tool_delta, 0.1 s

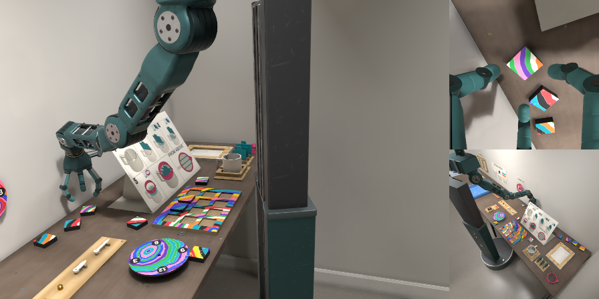R -524 522 1129, 0 100 0, 38 0 -92, 70, tips 0 -43 152, 37 22 152, -37 21 152. Base. Camera 602, -2 33 94, 100 6 0

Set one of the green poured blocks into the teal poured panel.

R500500501500500500501t500500500i500500500m500500500 B500500500
